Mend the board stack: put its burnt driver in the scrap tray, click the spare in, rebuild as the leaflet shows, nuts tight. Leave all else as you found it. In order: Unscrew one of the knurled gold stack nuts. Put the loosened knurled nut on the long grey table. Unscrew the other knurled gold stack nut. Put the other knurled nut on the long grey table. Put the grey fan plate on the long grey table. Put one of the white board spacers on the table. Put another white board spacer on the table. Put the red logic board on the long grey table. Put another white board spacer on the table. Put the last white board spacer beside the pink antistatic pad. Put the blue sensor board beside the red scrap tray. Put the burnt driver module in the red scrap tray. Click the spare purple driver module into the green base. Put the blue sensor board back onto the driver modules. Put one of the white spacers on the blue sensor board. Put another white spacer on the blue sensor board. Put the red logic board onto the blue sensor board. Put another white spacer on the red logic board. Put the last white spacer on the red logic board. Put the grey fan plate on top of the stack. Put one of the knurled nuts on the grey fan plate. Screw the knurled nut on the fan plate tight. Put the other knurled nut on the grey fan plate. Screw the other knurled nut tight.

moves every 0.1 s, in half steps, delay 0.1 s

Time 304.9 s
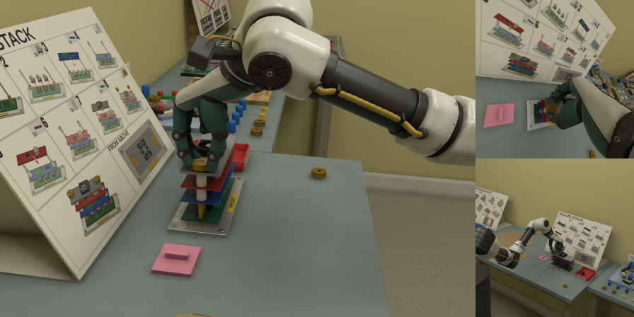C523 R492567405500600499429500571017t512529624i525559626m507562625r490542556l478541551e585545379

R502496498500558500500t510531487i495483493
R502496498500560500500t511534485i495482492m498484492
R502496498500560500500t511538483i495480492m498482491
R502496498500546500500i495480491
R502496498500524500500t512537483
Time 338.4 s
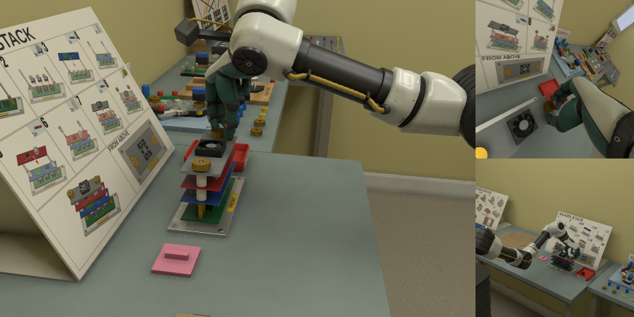C523 R498566437500600501460499592032t515519624i520574626m506558620r490541558l478542553e583543396

R500500498500488500500m500534500r500500503l501498504
R504484499500486500500t500494500m499505501r500500502l500500502
R506472499500482500500i501501500m499489503l500500502
R504460499500480500500i501500500r500500502l500500502
R505454497500480500500r500500502
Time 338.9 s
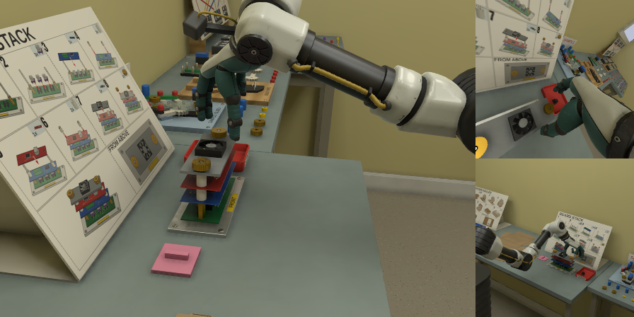C523 R497564437499600501448499586083t515498624i523595625m506598625r490540563l478540558e584544397

R517446492500480500500r500500502
R536444485500480500500r500500502l500500501
R562450475500480500500
R579458469500482500500
R581470469500482500500
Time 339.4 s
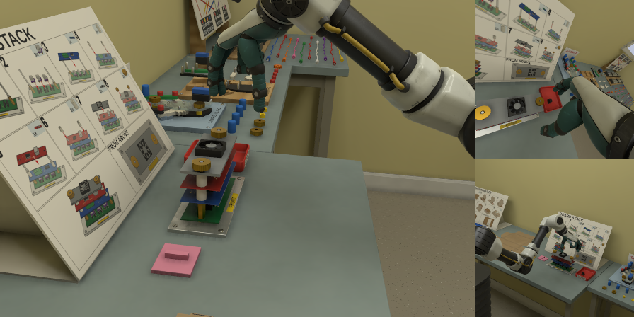C523 R506551434498600501434498575082t515498624i523595625m506596625r490540565l478539559e587547399

R568478472500482498500
R541488481
R515494493500496498500
hold
hold
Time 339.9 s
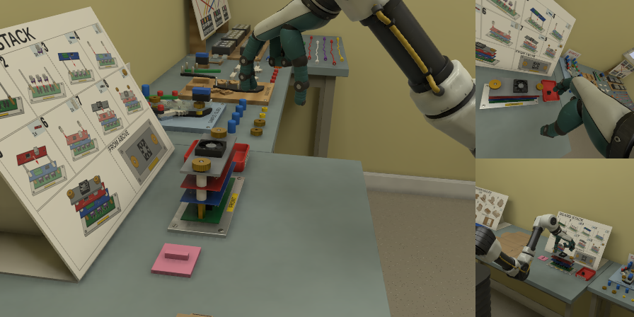C523 R517548430499600501427498568082t515498624i523595625m506596625r490540565l478539559e593554399

hold
hold
hold
hold
hold
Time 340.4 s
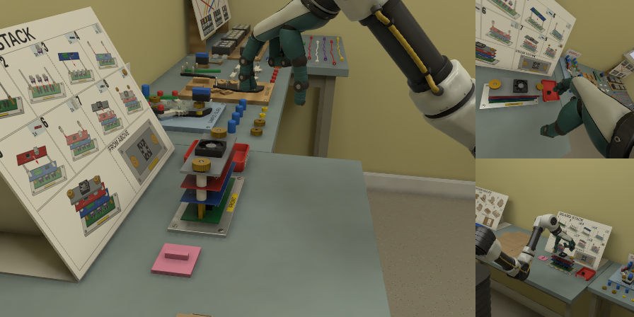C523 R517548430499600501427499568082t515498624i523595625m506596625r490540565l478539559e593554399

hold
hold
hold
hold
hold
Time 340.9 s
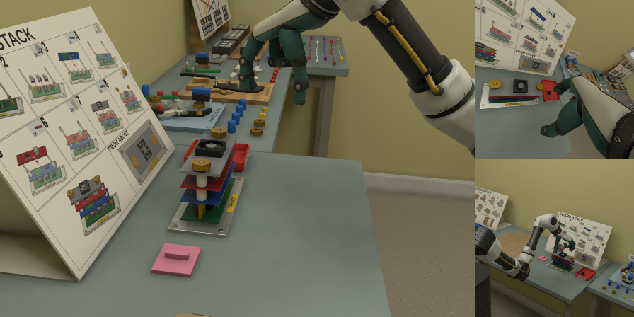C523 R517548430499600501427499568082t515498624i523595625m506596625r490540565l478539559e593554399

done
